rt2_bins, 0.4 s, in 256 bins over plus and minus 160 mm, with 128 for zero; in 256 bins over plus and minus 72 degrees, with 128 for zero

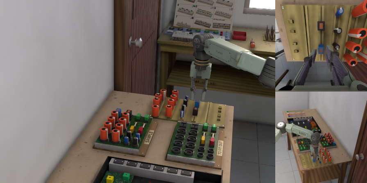R 618 -318 60, 0 0 -100, 77 -64 0, 29. Base. Camera 1544 939 809, -40 -81 -43, -90 44 3

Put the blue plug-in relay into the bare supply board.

0 129 128 110 128 128 128 193 128 128 128
